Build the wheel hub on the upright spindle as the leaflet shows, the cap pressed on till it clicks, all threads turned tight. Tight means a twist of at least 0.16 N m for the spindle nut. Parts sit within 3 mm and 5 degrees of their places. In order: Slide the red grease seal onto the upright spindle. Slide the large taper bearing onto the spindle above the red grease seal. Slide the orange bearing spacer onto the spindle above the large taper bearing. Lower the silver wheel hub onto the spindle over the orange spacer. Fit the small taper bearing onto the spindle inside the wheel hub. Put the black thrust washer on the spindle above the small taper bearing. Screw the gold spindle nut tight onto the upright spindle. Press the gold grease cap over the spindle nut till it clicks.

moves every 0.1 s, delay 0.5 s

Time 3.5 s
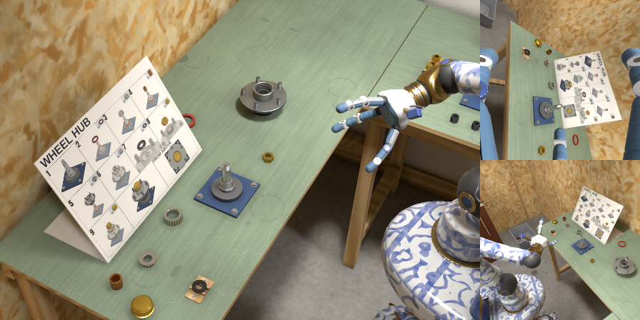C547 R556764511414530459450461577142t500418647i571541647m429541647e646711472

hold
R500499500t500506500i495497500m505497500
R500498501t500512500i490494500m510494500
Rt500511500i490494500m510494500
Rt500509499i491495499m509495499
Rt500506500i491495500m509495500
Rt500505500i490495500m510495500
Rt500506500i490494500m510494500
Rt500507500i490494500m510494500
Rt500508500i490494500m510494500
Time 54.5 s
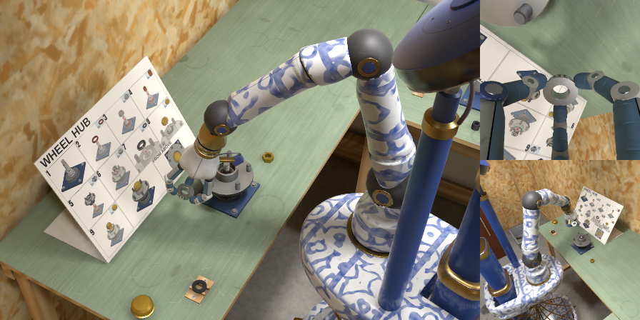C547 R470811517469595504477497403037t500474646i523513646m477513646e558709511

R511509512499499495500
hold
hold
hold
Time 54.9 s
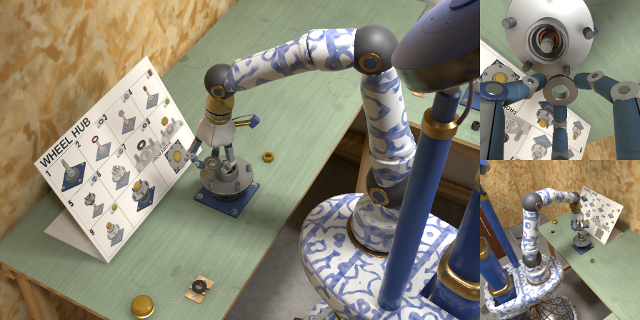C547 R485805533493600501480500402037t500474646i523513646m477513646e561709513

R500504500
R500509500
R500513500
R500513500
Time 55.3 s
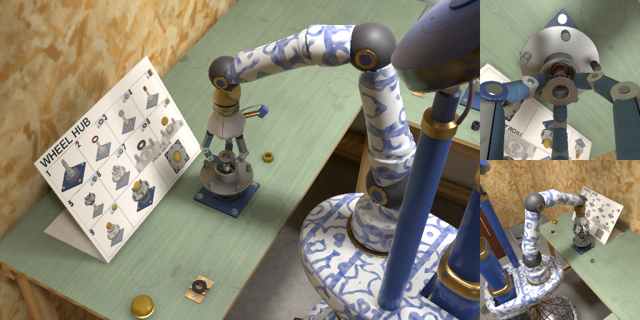C547 R491808539501600499482500402037t500474646i523513646m477513646e560709516

R500508500
hold
hold
hold
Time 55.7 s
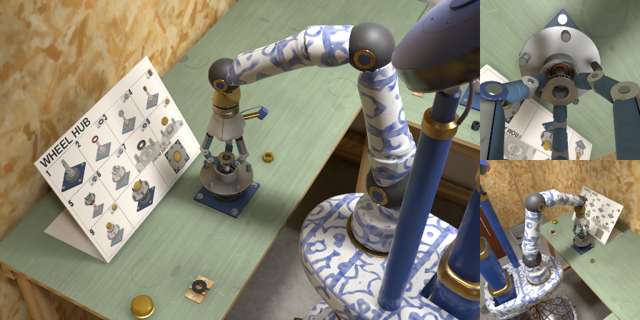C547 R491810539501600500482500402037t500474646i523513646m477513646e559710516

Rt500503499i497498499m503498499
R500499500t500500501i499500500m501500500
Rt500499500i501501500m499500500
Rt500498500i502501500m499501500
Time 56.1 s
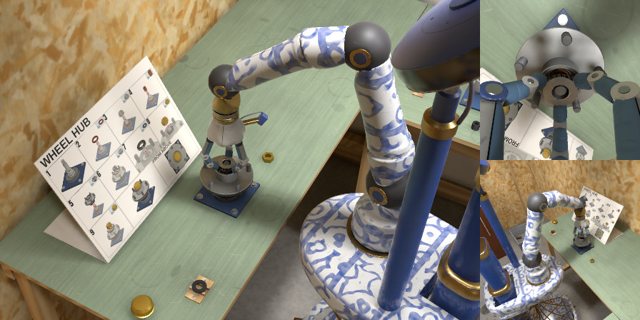C547 R491813539501600500482500402037t500474646i523513646m477513646e558710518

Rt500498499i502501500m498501500
Rt500497500i502501500m498501500
Rt500496500i502501500m497501500
Ri502501500m498501500
R499498499501500500500t500499500i501500500m500500501
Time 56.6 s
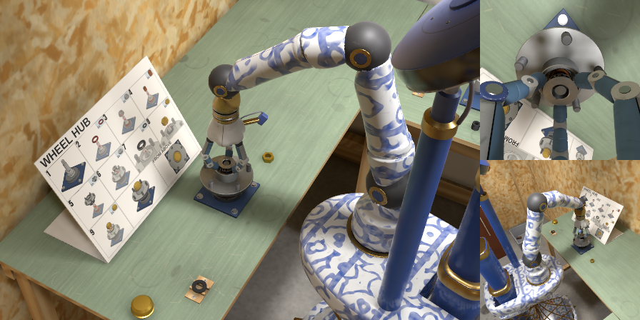C547 R491813539501600500482500402039t500473647i524514646m476514646e558710518

R496488497502499503500
R490479492502498506500
R478480482503498509500
R467488472503497511500
